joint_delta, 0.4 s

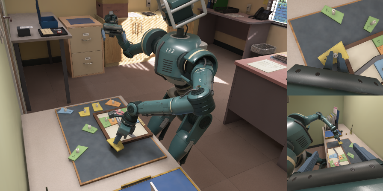R joints 10 60 38 126 -45 87 -35, 296 -255 434, 21 91 -35, 97 -17 15, 110. L joints 93 55 -118 115 -115 44 37, 461 191 87, 34 -25 -91, -56 -83 2, 13. Torso joints 370. Base. Camera 787 1065 838, -41 -78 -48, -89 45 4

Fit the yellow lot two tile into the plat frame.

L452445549546365621824493 B500500500
